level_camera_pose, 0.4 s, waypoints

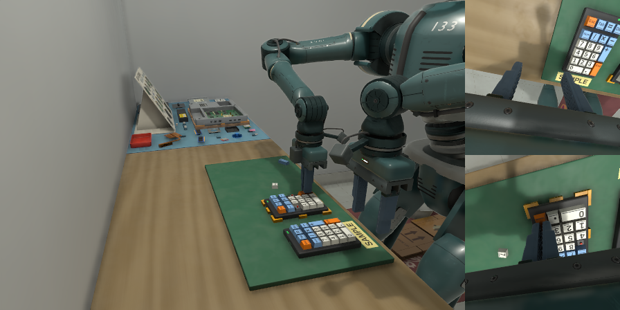R 182 395 752, 0 100 0, 22 0 -98, 3. L 232 313 484, 0 100 0, -22 0 97, 60. Base. Camera 447, -1 37 93, 100 3 0
R546599438500600500522500402003 L558578371500600500478500597060 B500500500

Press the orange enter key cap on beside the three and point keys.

R546601438500600500522499402007
